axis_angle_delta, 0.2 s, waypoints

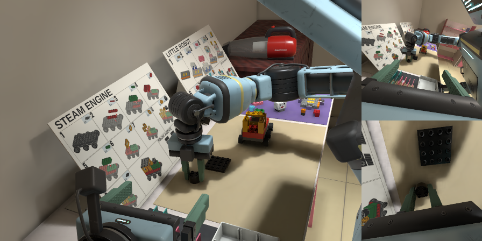R 569 -29 18, -2 0 -100, -97 -22 2, 30. L 415 306 266, 18 -95 -24, -98 -19 0, 110. Base. Camera 182 586 577, 49 -73 -47, -85 -51 -10

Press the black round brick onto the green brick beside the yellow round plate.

right position: 0.0 0.0 0.1; rotation: 0.28 -0.95 -0.10 0.3; gripper: 0.1
left position: 0.0 0.0 0.0
base: 0.0 0.0 0.0
